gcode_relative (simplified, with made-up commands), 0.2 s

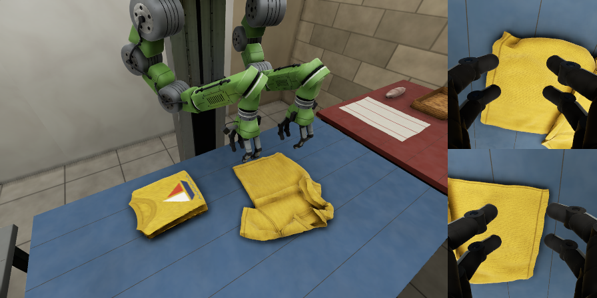R 352 -48 125, 2 -1 -100, -100 1 -2, 48, tips 18 -32 147, 18 32 147, -18 32 147, -18 -32 146. L 386 159 125, 1 0 -100, 99 11 1, 47, tips 18 31 147, 18 -31 146, -18 -31 146, -18 31 147. Base. Camera 762 -388 612, -63 40 -67, 51 86 2

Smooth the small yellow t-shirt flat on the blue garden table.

T1 G91 G1 X-20.7 Y5.8 Z0.1 A0.3 B0.4 C-0.1 S47.9
T2 G91 G1 X-25.9 Y7.5 Z0.6 A0.1 B0.0 C-4.5 S47.9
